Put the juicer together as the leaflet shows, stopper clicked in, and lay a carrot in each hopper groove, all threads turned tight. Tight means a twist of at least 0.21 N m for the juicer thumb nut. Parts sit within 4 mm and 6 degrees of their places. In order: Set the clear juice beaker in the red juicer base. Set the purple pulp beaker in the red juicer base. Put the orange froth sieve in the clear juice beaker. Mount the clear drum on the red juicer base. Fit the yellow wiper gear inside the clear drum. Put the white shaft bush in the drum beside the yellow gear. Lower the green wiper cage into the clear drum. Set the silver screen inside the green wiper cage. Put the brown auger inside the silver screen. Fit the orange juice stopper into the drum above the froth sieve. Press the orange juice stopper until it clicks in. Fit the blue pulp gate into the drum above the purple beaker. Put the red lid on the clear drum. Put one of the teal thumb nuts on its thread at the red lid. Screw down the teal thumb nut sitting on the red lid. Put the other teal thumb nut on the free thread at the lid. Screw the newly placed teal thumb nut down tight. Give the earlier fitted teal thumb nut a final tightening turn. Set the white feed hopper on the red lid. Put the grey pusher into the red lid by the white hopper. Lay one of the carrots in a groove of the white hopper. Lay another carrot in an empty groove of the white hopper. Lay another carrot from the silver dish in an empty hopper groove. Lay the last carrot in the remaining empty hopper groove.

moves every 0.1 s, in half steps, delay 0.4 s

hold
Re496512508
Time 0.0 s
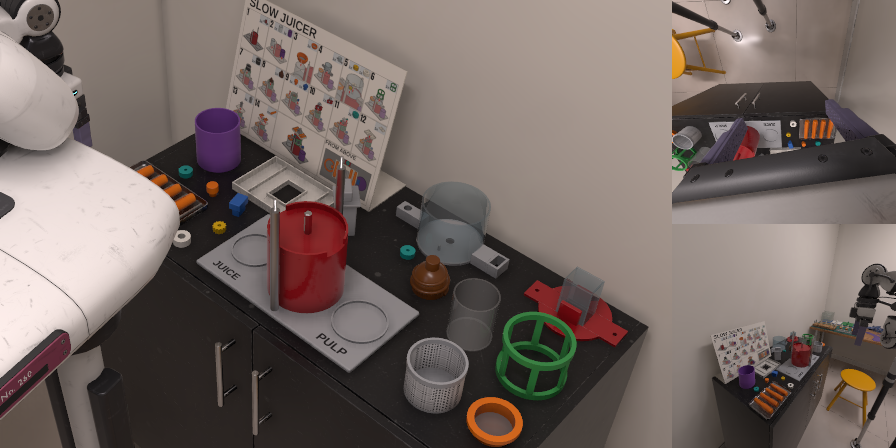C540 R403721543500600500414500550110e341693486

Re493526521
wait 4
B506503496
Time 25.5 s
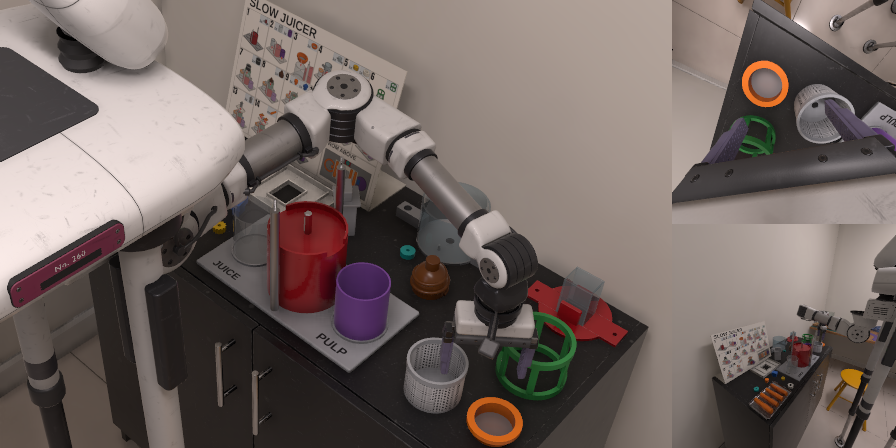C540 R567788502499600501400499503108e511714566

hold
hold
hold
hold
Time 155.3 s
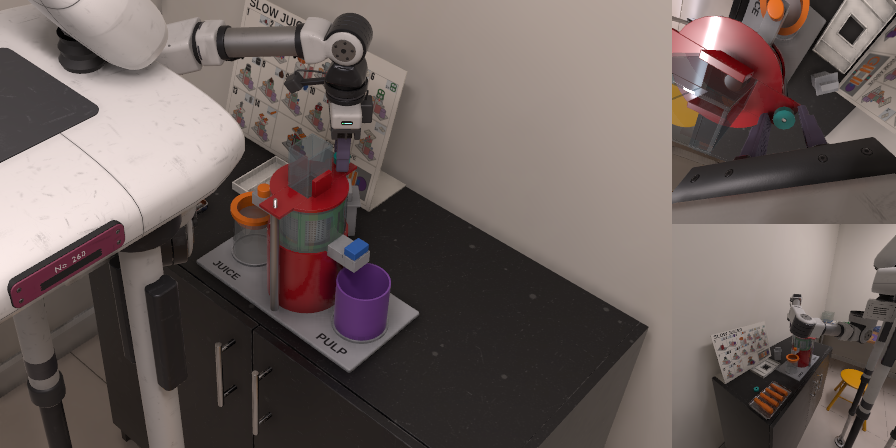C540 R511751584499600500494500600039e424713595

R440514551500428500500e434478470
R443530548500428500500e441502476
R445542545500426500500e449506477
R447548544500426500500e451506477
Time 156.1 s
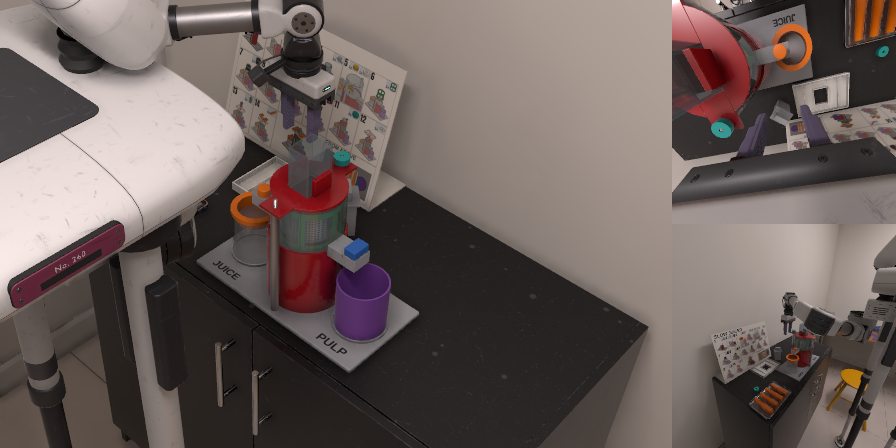C540 R493749599500600500425500567045e404702586

R448550542502428501500
R449550544502428501500
R449550544500426500500
R447548544500426500500
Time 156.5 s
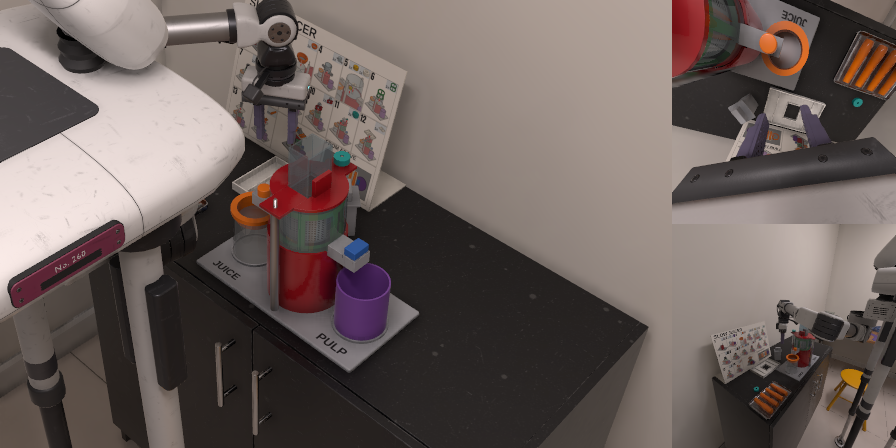C540 R480761609500600500401500512045e396704581

R448548542500428500500
R449548544500428500500
R449550544500426500500
R447550544502426501500
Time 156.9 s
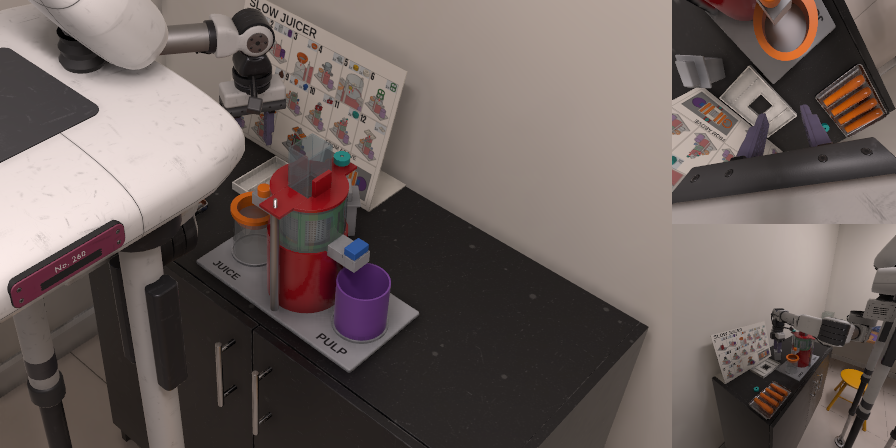C540 R469771618499600500409499459045e390707578

R447550544502428501500
R449548544500428500500
R449548544500426500500
R448550542500426500500
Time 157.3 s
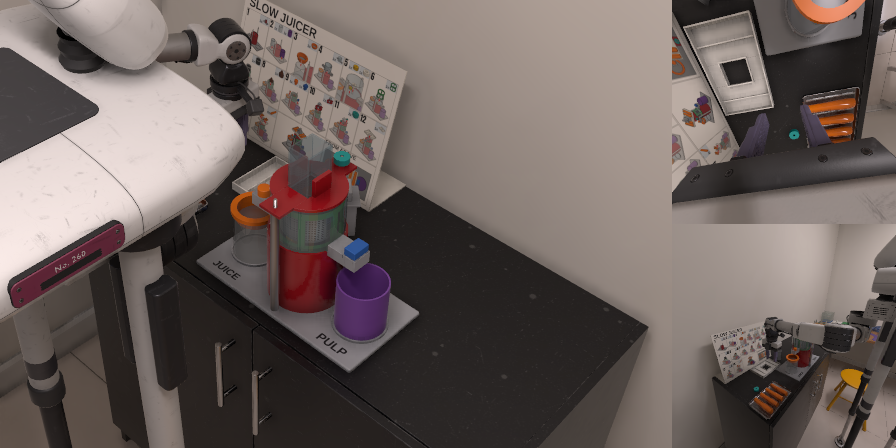C540 R458782627499600499442499418045e386711576

R448550542502428501500
R449548544502428501500
R452546541503432500500
R459538533501444498500
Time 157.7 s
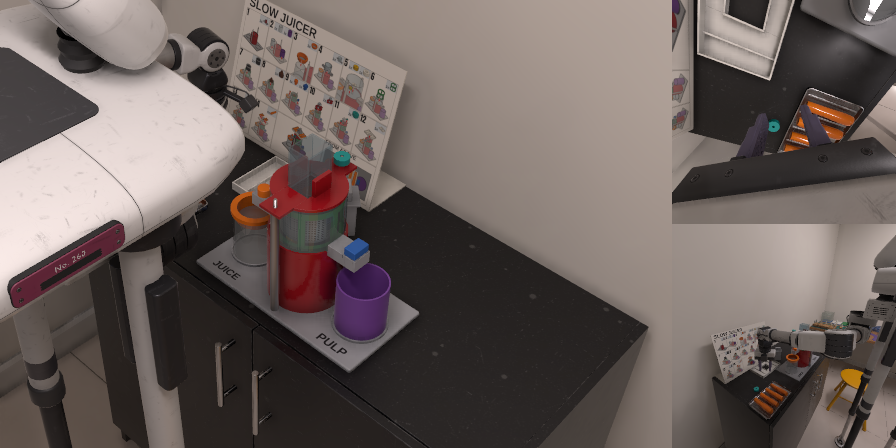C540 R449791635499600499486499401045e384715575

R471528525500458500500
R485514514500478500500
R496506505502492501500
hold
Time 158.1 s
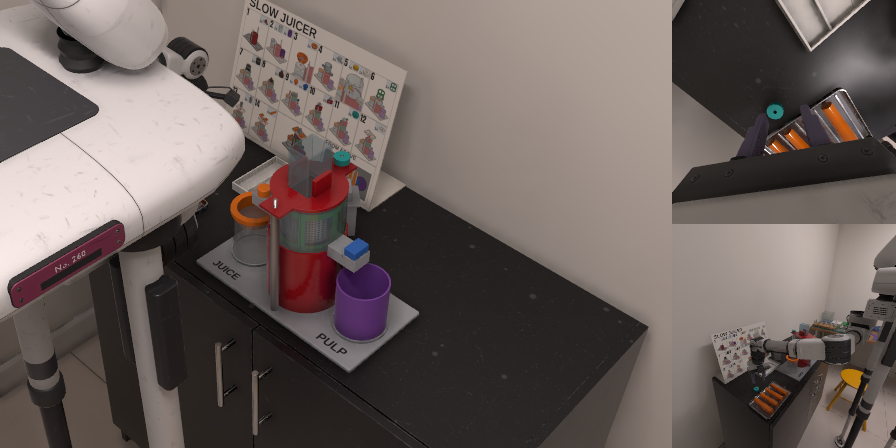C540 R436803645499600500542500409045e384721576

hold
R500516500
R500532500500502500500
R500540500
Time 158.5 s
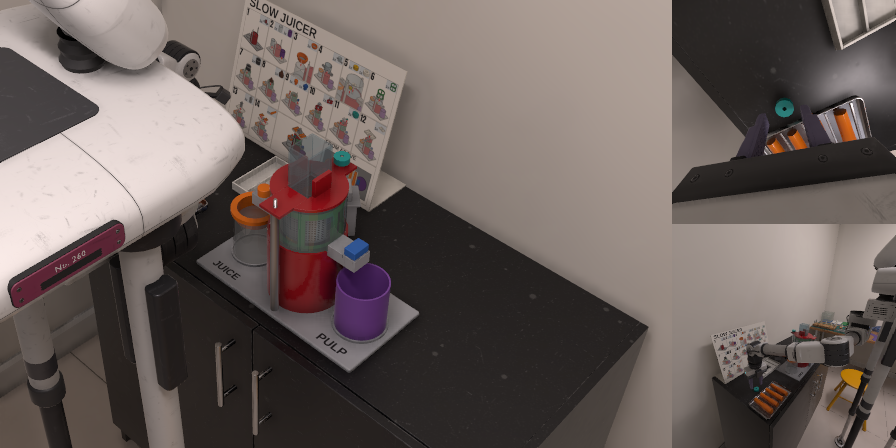C540 R434805648499600500555500417045e384723576

R500534500
R501520498
hold
R502500501
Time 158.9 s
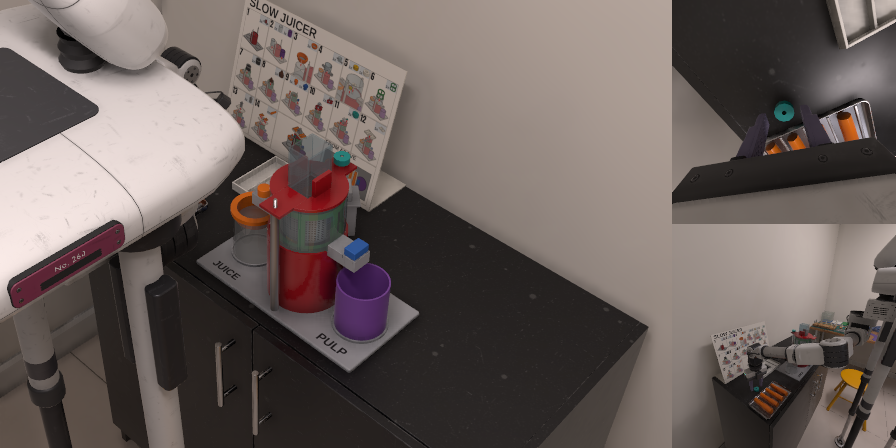C540 R434810648499600500554500416045e385725576

R500500500500500500476
hold
R500500500
hold
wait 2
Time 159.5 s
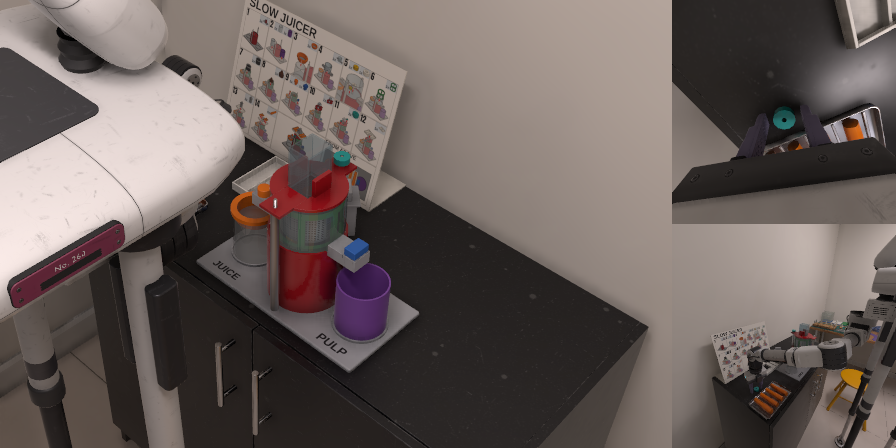C540 R434813648499600500554500416045e385727577

hold
hold
hold
hold
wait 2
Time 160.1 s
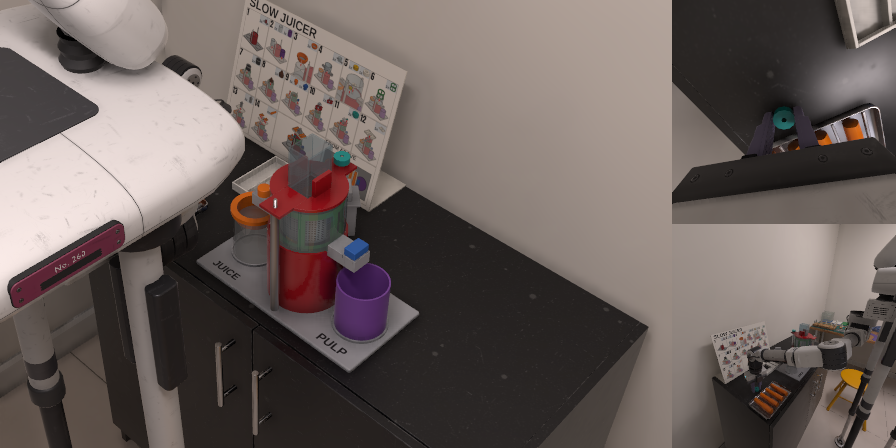C540 R434813648499600500554500416027e385727577

R502472494500496500500
R509444484500490500500
R521426460500474500500e479460479
R533426436498460499500
R539428423498452499500
R542430420497448500500
R542430420499448502500
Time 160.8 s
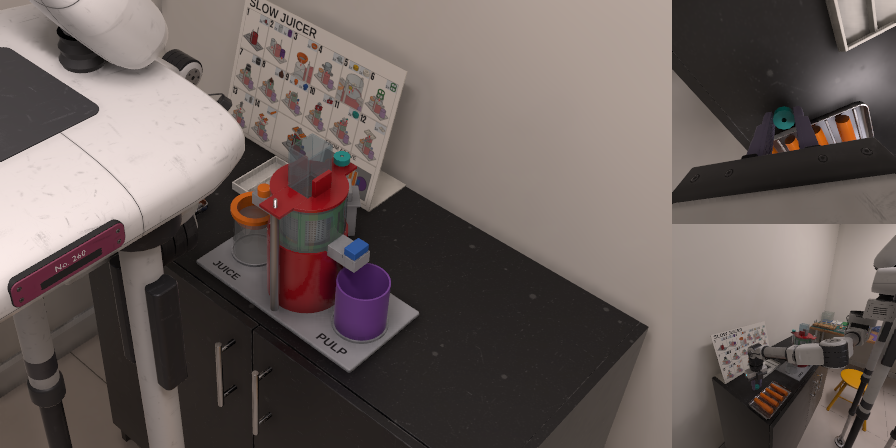C540 R435808646499600500557501418027e384724576

R543430419500448500500
R543430419498448499500
R543430419498448499500
R542430420497448500500e501450480
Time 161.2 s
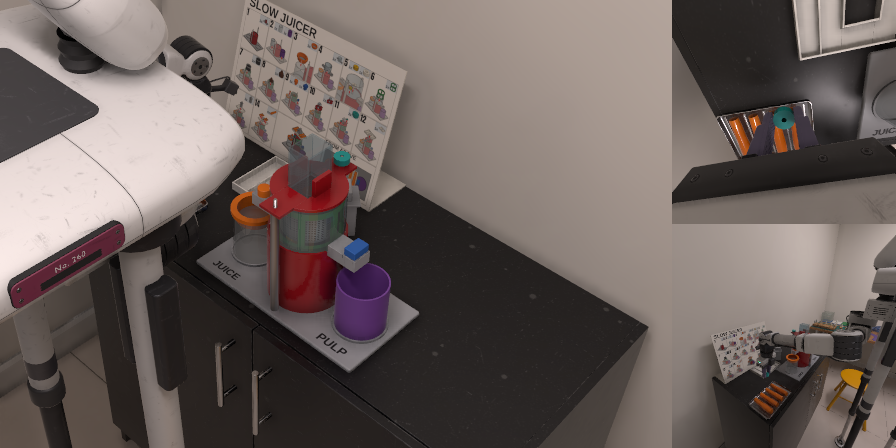C540 R442792632499600500580501441027e380713570

R543430419497448500500e496476486
R543430419498448499500e496486489
R543430419498448499500e500490494
R542430420498448499500e507484498
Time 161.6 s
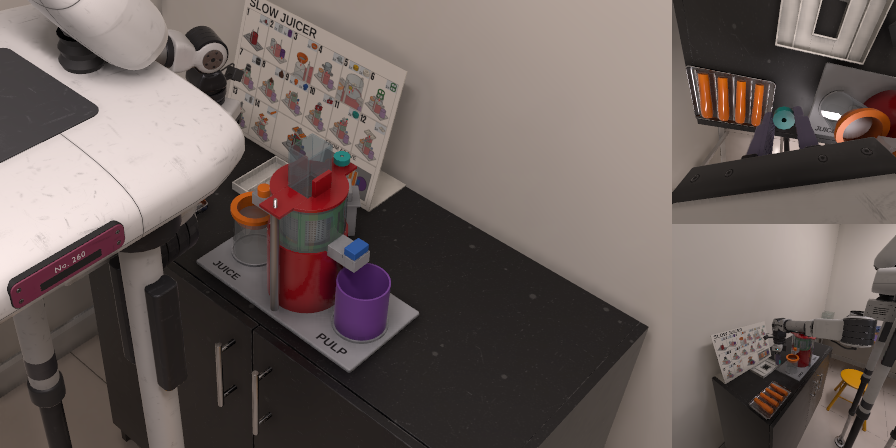C540 R450779617499600500595501470027e378701565

R545430420498450499500e513486506
R545430420497450500500e517494517
R543430419497448500500e524486518
R544430421500448500500e530476518
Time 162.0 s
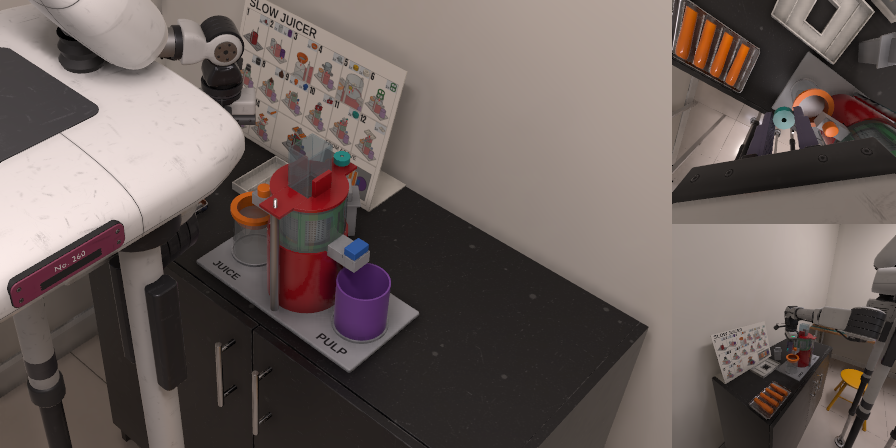C540 R460762598499600500599501512027e378696563

R545430420500448500500e536470520
R546434416498446499500e543478529
R546448416498446499500e551482536
R544490421497450500500e550490537
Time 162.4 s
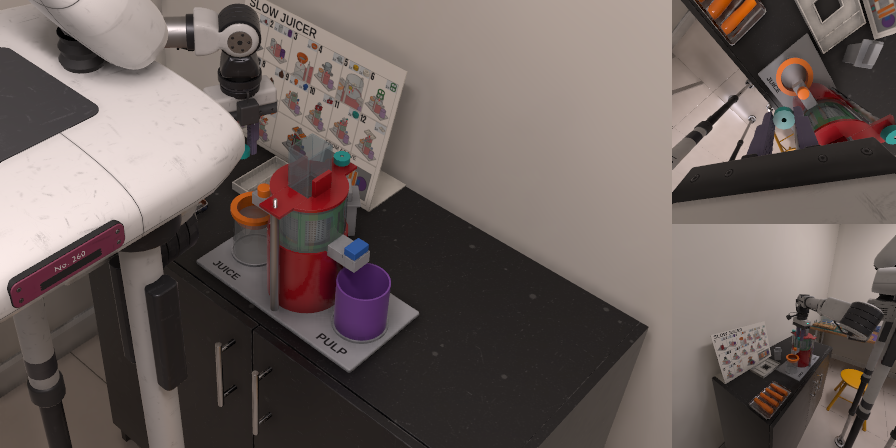C540 R470748581500600500588501547027e381693564

R539534433497456500500e545498536
R525554456498472499500e530506526
R513552479498488499500e513510516
R504532493498496499500
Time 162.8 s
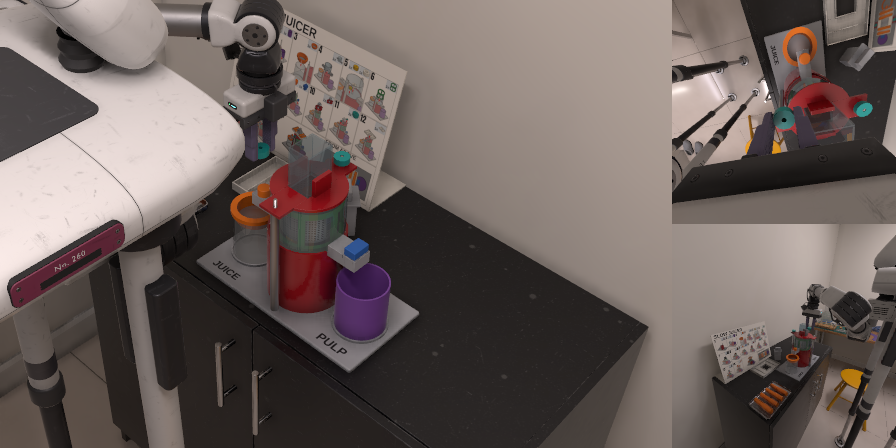C540 R479734564500600501563500577027e390688570

hold
hold
hold
R499508502
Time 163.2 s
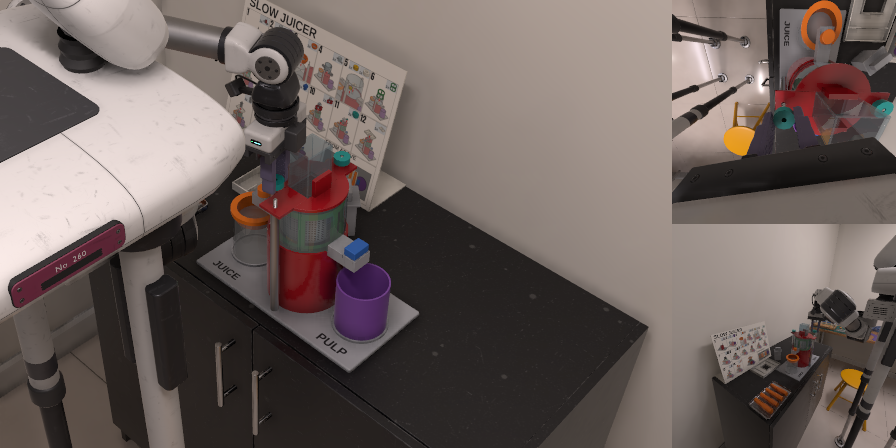C540 R484742554500600500546500589027e397688575

R497516500
R497518500
R500518500
R500518500
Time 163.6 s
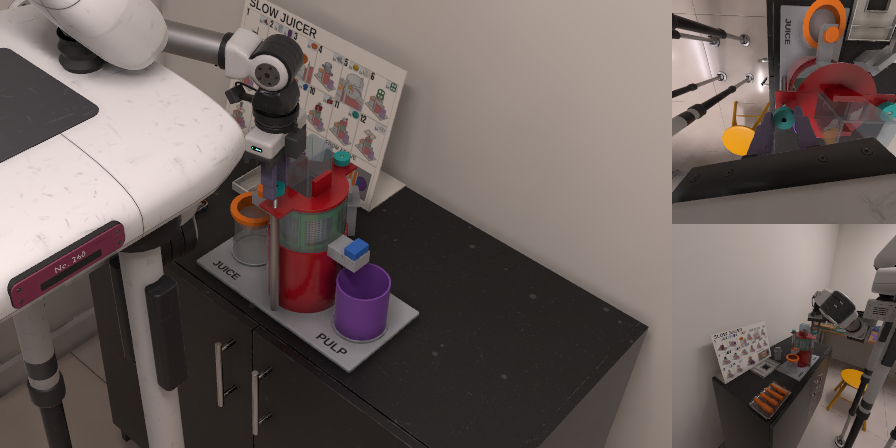C540 R485745554500600500545500589027e397688575

R500518500
R500510500
hold
hold
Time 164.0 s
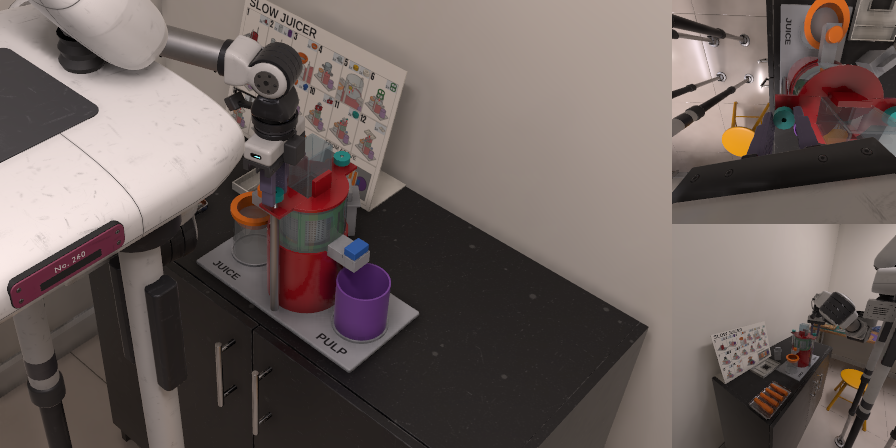C540 R484749554500600499545501589027e396689576

R500500500500548500500
R500500500500598500500e511564539
R500500500500620500500
R500500500500622500500
